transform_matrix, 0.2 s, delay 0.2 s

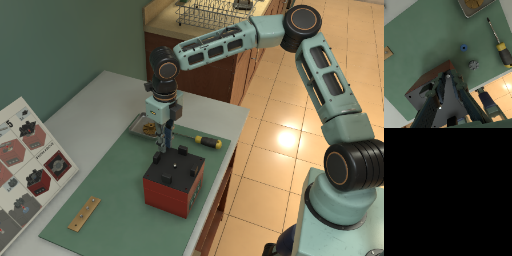R 523 -51 163, 0 1 -100, -27 -96 -1, 16. Base. Camera 223 575 855, 24 -70 -67, -93 -36 5
matrix: 0.962 -0.271 0.004 0.523 -0.271 -0.962 0.006 -0.051 0.002 -0.007 -1.000 0.163; gripper: 0.016
base: 0.000 0.000 0.000

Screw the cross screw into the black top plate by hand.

matrix: 0.999 0.032 0.002 0.523 0.032 -0.999 0.006 -0.052 0.002 -0.006 -1.000 0.162; gripper: 0.000
